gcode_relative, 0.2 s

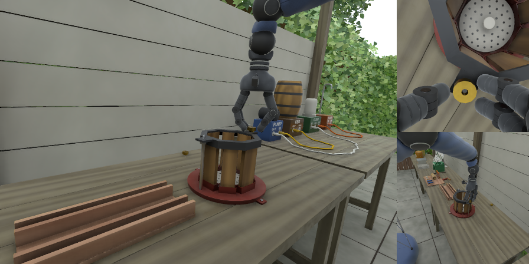R 429 -763 186, 0 0 -100, 99 -13 0, 31, tips 0 -27 176, 15 26 178, -15 26 178. Base. Camera 409 -43 297, 27 -94 -20, -96 -29 6

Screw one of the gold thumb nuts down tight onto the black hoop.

G91 G1 X1.3 Y-0.7 Z-0.1 A0.1 B0.1 C20.8 S30.7
